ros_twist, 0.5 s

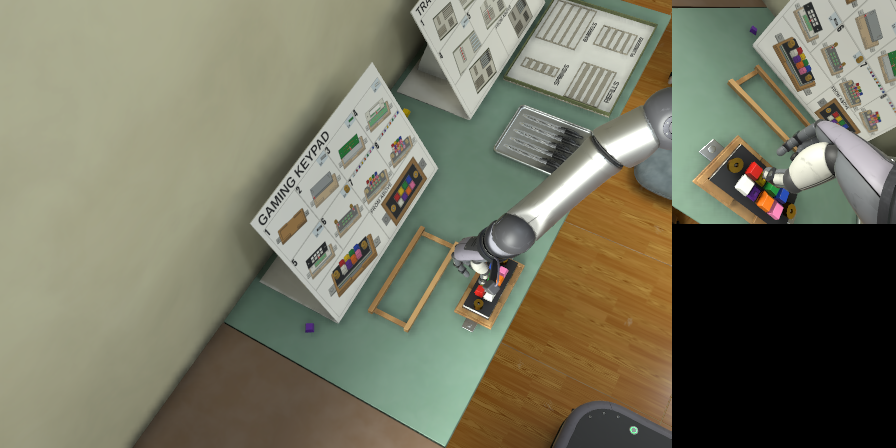R 493 -22 74, -22 1 -97, 97 -7 -22, 12, tips 13 22 105, 12 56 105, 6 37 62, -8 34 55. Base. Camera 273 583 1312, 35 -40 -85, -84 -53 -10

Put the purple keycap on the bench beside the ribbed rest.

twist: {linear: {x: 0.000, y: 0.000, z: 0.030}, angular: {x: 0.00, y: 0.00, z: 0.00}}
gripper: {position: 0.012}
thumb: {thumb_x: 0.000, thumb_y: 0.000, thumb_z: 0.000}
index: {index_x: 0.000, index_y: 0.000, index_z: 0.000}
middle: {middle_x: 0.000, middle_y: 0.000, middle_z: 0.000}
ring: {ring_x: 0.000, ring_y: 0.000, ring_z: 0.000}
cmd_vel: {linear: {x: 0.000, y: 0.000}, angular: {z: 0.000}}
